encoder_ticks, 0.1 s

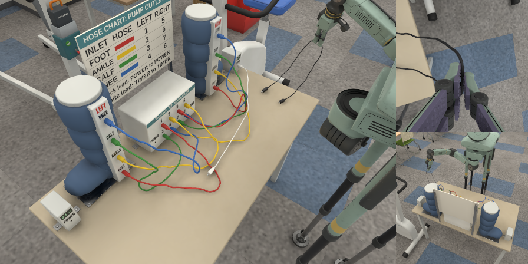R joints 111 99 -71 93 88 -97 -5, 481 -527 249, 12 -26 -96, -23 -95 22, 3. Torso joints 619. Base. Camera 274 703 913, 37 -54 -76, -81 -58 2
3308,3172,1244,3102,3044,939,1990,3,619,0,0,2048

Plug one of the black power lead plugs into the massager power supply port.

3340,3206,1300,3151,3042,944,2014,0,619,0,0,2048
